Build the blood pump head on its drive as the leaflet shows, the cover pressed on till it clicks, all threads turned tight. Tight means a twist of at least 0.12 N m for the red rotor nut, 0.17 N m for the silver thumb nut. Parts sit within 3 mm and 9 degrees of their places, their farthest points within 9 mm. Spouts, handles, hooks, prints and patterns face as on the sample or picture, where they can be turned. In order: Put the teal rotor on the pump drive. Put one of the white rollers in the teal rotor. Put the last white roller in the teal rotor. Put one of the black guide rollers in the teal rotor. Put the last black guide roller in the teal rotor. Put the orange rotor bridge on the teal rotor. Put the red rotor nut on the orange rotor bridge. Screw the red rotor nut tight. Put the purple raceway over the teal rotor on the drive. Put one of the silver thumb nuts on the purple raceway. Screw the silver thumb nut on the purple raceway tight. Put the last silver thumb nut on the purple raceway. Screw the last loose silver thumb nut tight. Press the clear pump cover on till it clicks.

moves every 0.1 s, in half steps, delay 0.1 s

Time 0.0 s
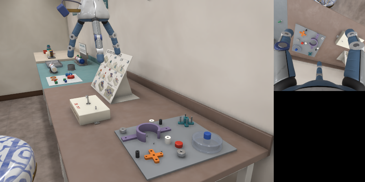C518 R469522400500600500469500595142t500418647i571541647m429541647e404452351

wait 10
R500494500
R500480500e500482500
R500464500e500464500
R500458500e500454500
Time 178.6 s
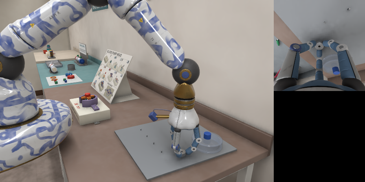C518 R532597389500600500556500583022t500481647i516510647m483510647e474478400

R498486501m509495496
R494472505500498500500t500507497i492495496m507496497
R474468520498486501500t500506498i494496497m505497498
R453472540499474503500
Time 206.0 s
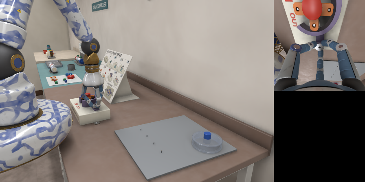C518 R451586461500600500600500495018t500484646i516505646m487512646e417454434

Ri468494481m521476481
hold
Rt501521488m521475481
R502498499500504500500t501521488i467495480m521474481
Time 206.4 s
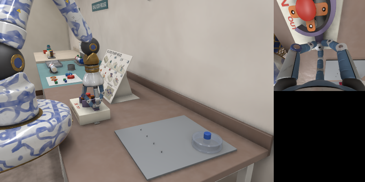C518 R451586461500600500599500488018t500484646i516505646m487512646e417454434

R502498499500516500500
R502498499500530500500
R500498500500538500500t501522488i467496480m520474480
R500498500500540500500
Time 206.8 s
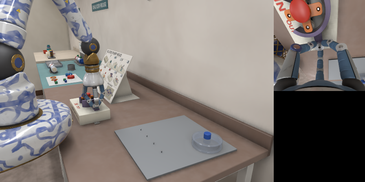C518 R451586461500600500597500475018t500484646i516505646m486512646e416454435

R502498499500540500500t501521488i466497480m520473480
R502498499500538500500
R500498500500524500500t501521488i466498480m520472480
hold
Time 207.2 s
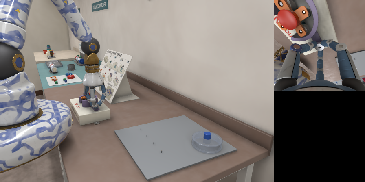C518 R451586461500600500587500451018t500484646i516505646m486512646e415455436

R501498497500504500500t501521488i466500480m519471480
Rt501521488m519470479
Rt501521488
Rt501521488i466501480
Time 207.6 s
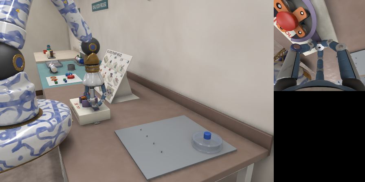C518 R451586461500600500586500449018t500484646i516505646m486512646e414455436

Rt501511495i482496491m510483492
Rt500501500i500499500m501500500
Rt500499500i501501500m499500500
Rt500499500m498501500
Rt500499499i500503500m497500500
R500500500t500498499i501503500m497500500
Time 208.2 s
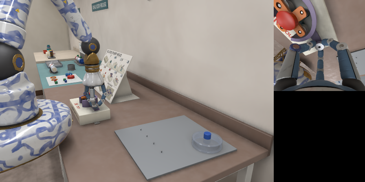C518 R451586461500600500586500449023t500481646i519505646m485513646e414455436

Rt500495499i503506500m495501500
Rt500495500i503507500m495500500
Rt500496501
hold
R500498500500474500500i500501500m499499500
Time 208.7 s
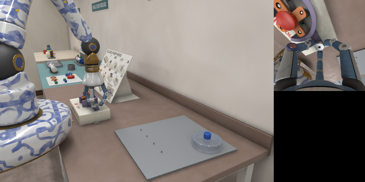C518 R451586461500600500586500448032t500476646i522511646m480513646e414455436

R500498500500430500500
R500500500500398500500
R500500500500388500500
R500500500500386500500
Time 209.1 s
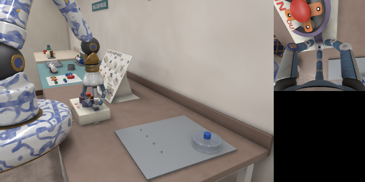C518 R451586461500600500599500489034t500475647i522513646m479513646e417454434

R500498500500384500500
R500498500500410500500
R500500500500454500500
Ri501499501
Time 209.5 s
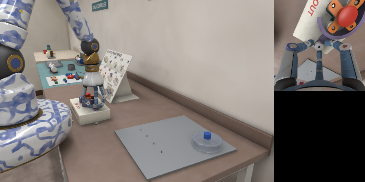C518 R451585461500600500579500561033t500475647i521514646m479513646e422453430

Ri503498501
Rt500505500i499496501m504498500
Ri498495500
Rt500505500i498495500m504498500
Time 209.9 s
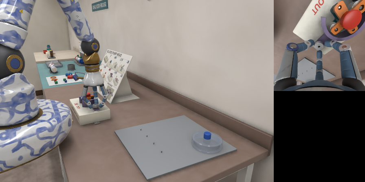C518 R451585461500600500575500566032t500476647i519514646m479512646e423453430

Rt500505500i497496500m504497500
Rt500501500i497497500m504497500
Ri496497500m499500500
Rt500506497i494496497m506496497
Rt500516493i484491490m517490490
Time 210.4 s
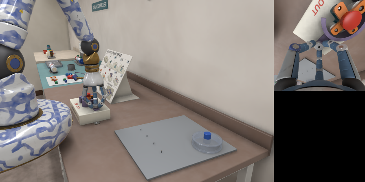C518 R451585461500600500575500566022t500480647i515509647m482510647e423453430

Rt500519491i481489487m522488487
hold
hold
Rt500516492
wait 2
R500498500500508500500
R500498500500524500500
R500498500500534500500
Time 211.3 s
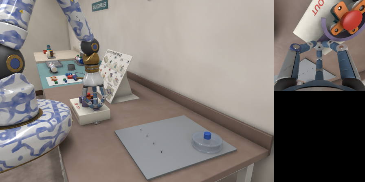C518 R451586461500600500577500564019t500482646i515509646m484509646e422453431

R500498500500538500500
R500498500500538500500i480491488m518486488
R500498500500538500500e487502509
R500498500500538500500t500517491i477493487m517484488
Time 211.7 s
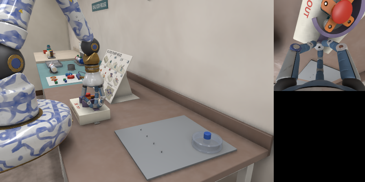C518 R451586461500600500591500542019t500483646i516506646m486512646e421453432

R500498500500538500500t500519490i473493485m519481486
R500498500500538500500t500521488i470493482m520478483
R501498502500540500500t500522488i468494481m520476482
R501498502500540500500t500521488i468496481m519475482
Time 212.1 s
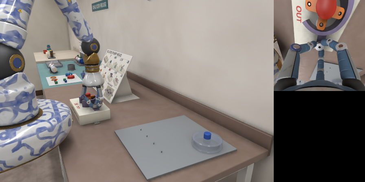C518 R451586461500600500599500516018t500484646i517503645m489514645e419454433

R500498500502540499500i467498481m518473482
R502498499502532499500
Rt501521488i467501481m516469481
R503496501500506500500t501521488i466502481m515468481
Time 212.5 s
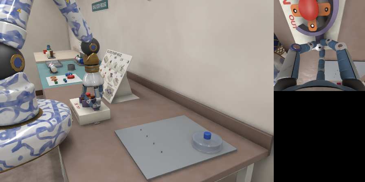C518 R451586461500600500600500490018t500484646i517501645m491516645e418454434

Rt501521488i466503481
Rt501521488i465504481m514467481
R500498500499496498500t501511495i481498491m511483491
R500498500499484498500t500501500i500499500m501500500
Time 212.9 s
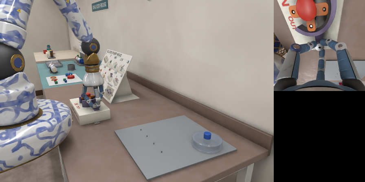C518 R451586461499600500599501489018t500484646i517501645m490515645e417454435

R502496499500474500500t500499500i501500500m499501500
R502496499500468500500t500498500i501501500
R501496502500472500500t500498499i501501499m498500499
R500492500t500498499i501502499m498501499
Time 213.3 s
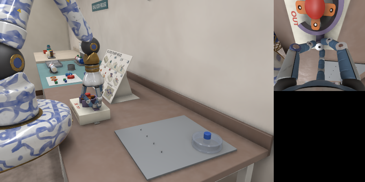C518 R451585461500600500600500506023t500481646i520501646m489517645e418453434

R500488500t500495500i504506501m492500501
R499486498i503508501m492498501
R500490500t500496501i502508502m493497502
Ri500506501m496497501
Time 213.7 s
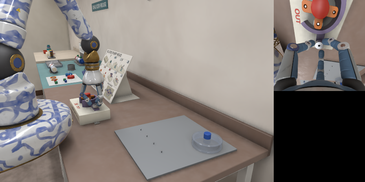C518 R451583461500600500599500512030t500477646i522506646m483516646e418452432

R500498500
Ri500502500m498499500
hold
R505490497
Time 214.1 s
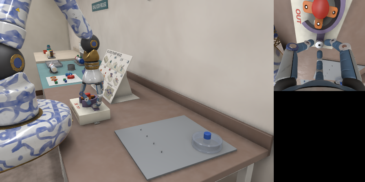C518 R451583461500600500599500512034t500475647i522512647m479513647e417452431

R512474493
R534468482
R563478465
R586490453
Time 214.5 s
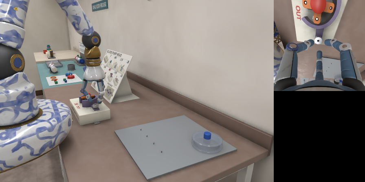C518 R454579459500600500599500512035t500475647i522512647m478513647e417450428

R596498450
R599500448
R597502449
R596500447
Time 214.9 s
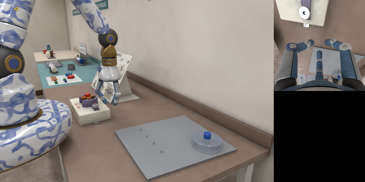C518 R473577449499600500599501512035t500475647i522512647m478513647e427452426

R596500447e553522502
R596500447e555524501
R597500449e556526495
R598500446e561530491
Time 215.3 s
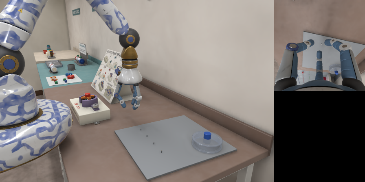C518 R494578438499600500599501512035t500475647i522512647m478513647e439456426

R596500447e560532489
R596500450e561534486
R596500450e561538483
R595502448e560542482
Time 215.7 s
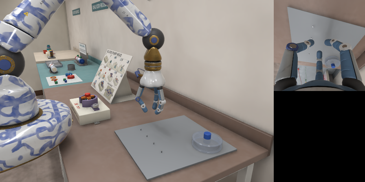C518 R514578426499600500599501512035t500475647i522512647m478513647e452463423

R595502448e560548477
R597500449e561554475
R599500448e561558470
R595502448e562562467
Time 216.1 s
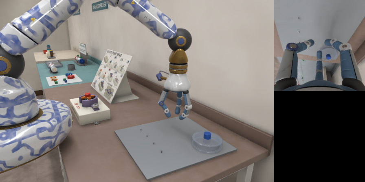C518 R534578415499600500599501512035t500475647i522512647m478513647e465474419

R591504450
R576508460
R551516473
R527518486
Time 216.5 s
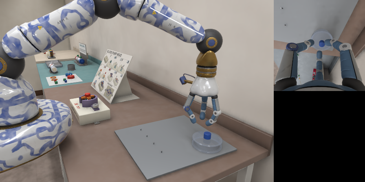C518 R553579405499600500599501512035t500475647i522512647m478513647e477488411

hold
hold
hold
R501500502500498500500
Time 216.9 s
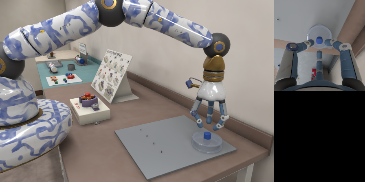C518 R556581403500600500599500512035t500475647i522512647m478513647e480492409

R500504500
R502522499
R502538499
R502540499
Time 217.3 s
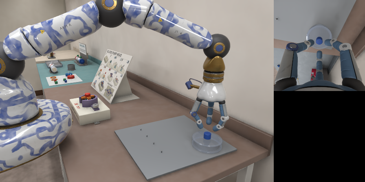C518 R556583403500600500599500512035t500475647i522512647m478513647e480493409

R499530498
R499516498
hold
hold
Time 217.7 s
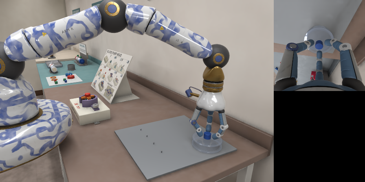C518 R557589403500600500599500512035t500475647i522512647m478513647e482496409

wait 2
R500500500t500503500i497499500m502498500
Rt500505500i496498500m504497500
Rt500505500i496498500
Rt500505500i496497500m504498500
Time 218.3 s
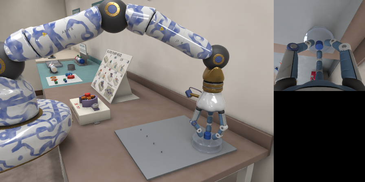C518 R557590403500600500599500512031t500477647i520512647m479512647e482496409

Rt500505500i496497500m504498500
Rt500505500i496497500m504498500
R500500500t500499500i495498500m504498500
Rt500503499i497498499m503498499
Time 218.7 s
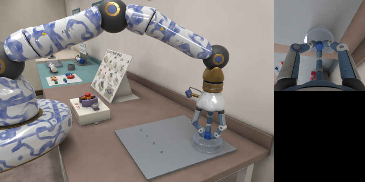C518 R557590403500600500599500512021t500482647i516509647m483510647e482496409

Rt500508496i491495495m509495495
Rt500514494i486492491m514492492
R500498500t500514493i484491490m516491490
R498484501m516491491
R491470505
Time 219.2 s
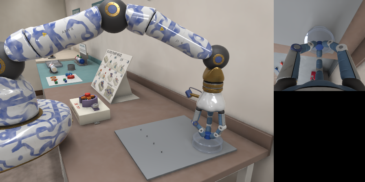C518 R557590403500600500599500512018t500484646i515508646m485509646e482496409

R466464520
R439464539
R417468553
R406474558
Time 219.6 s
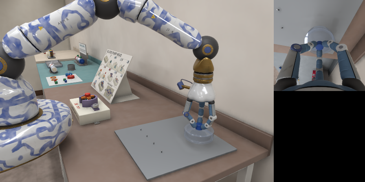C518 R548583409500600500599500512018t500484646i515508646m485509646e476486413

R403478560
R401478561e429438537
R403478560
R403478560
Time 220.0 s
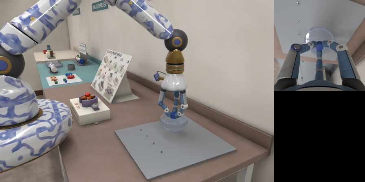C518 R528578421501600500599499512018t500484646i515508646m485509646e462471420

R404478562
R404478562
R402478563
R405478559
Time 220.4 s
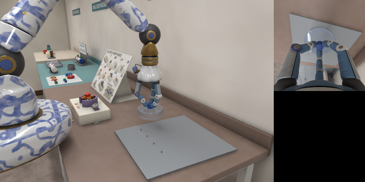C518 R507574434501600500599499513018t500484646i515508646m485509646e447460425

R403478560
R403478560
R403478560
R404478562
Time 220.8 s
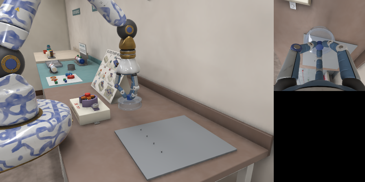C518 R487569447500600500599500513018t500484646i515508646m485509646e432453425

R404478562
R404478562
R403480560
R405480559
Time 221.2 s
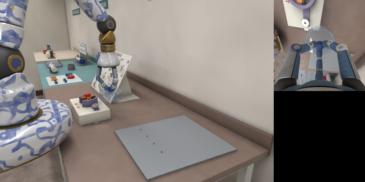C518 R467565460500600500599500513018t500484646i515508646m485509646e420449423

R403478560
R405482559
R412500556e466502513
R424520549
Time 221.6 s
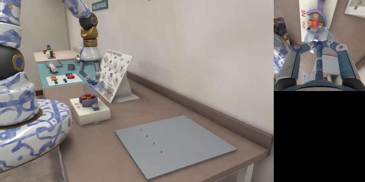C518 R447561473500600500599500512018t500484646i515508646m485509646e412447421

R454538529
R485542510m515490491
R500530500
R501510497502500499500
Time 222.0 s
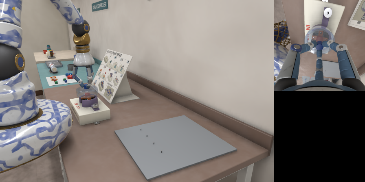C518 R438569478500600499599500513018t500484646i515508646m485509646e408449428

hold
R502498499
hold
hold
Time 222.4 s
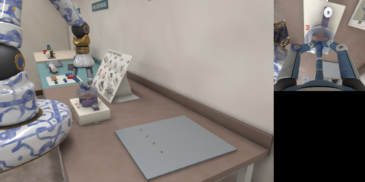C518 R439569478500600500599500512018t500484646i515508646m485509646e408449428

R500502500
R500508500
R500510500
R500508500
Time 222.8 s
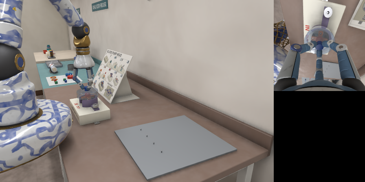C518 R439570478500600500599500512018t500484646i515508646m485509646e409450429

R500504500
R500504500
hold
R499502498
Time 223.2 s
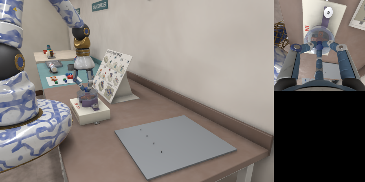C518 R439572478500600500599500512018t500484646i515508646m485509646e409450430

hold
R500500500
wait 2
R500504500
R502510499
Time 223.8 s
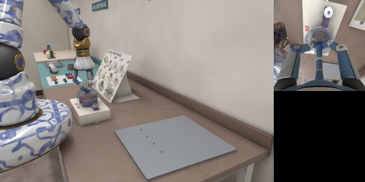C518 R439572478500600500599500512018t500484646i515508646m485509646e409450430

R502514499
R500516500
R500520500
R500524500
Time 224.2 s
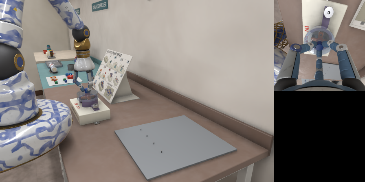C518 R439573478500600500599500512017t500484646i515508646m485508645e409451431

R502528499
R502532499
hold
hold
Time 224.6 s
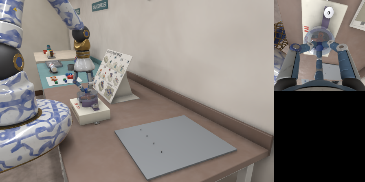C518 R439574478500600501599499513017t500484645i514508644m485508644e409451432

hold
R502520499
R502508499
R502500499
R502492499
R500492500
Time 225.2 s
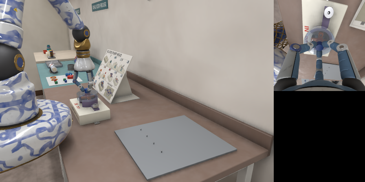C518 R439573478500600500599500513017t500484645i515508645m485508645e409451431

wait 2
R502498499t500507497i492495496m508496496
Rt500499500i500499500m501500500
Ri501501500m499500500
R500492500i499500500m500500499
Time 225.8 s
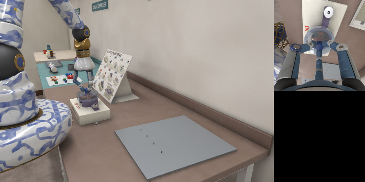C518 R439573478500600500599500512019t500483646i516508646m484509646e409451430

R499476498i500500499m500500499
R499454498t500500499i501501499m499501499
R500432500t500492500i506504500m493504501
R500420500t500486500i512507501m488507501
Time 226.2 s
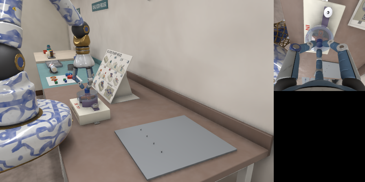C518 R439568478500600500599500512020t500482646i516509646m484509645e408449427

R500430500t500482501i515509501m485509501
R500450500
R500474500
Ri503502500
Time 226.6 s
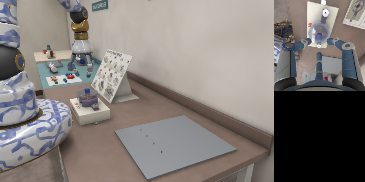C518 R439553478500600500599500513053t500465647i530517647m470517646e408445417

hold
R500500500
hold
hold
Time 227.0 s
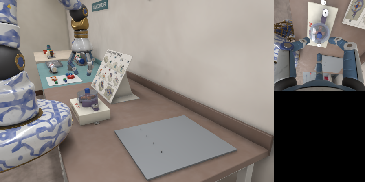C518 R439552478500600500599500512059t500462647i532519647m467519647e408445417

hold
hold
hold
hold
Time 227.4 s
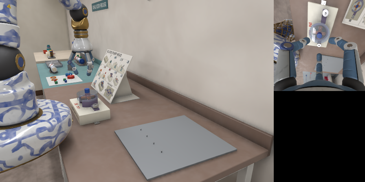C518 R439552478500600500599500512059t500462647i533519647m467519647e408445417

done
